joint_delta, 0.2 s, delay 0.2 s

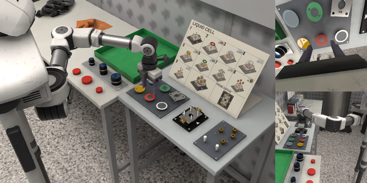R joints -73 97 91 113 84 87 125, 677 133 76, -1 1 -100, 27 -96 -1, 62. Torso joints 591. Base. Camera 188 -878 1006, 30 70 -64, 91 -42 -4

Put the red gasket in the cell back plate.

R501489518506518487494500 B500500500
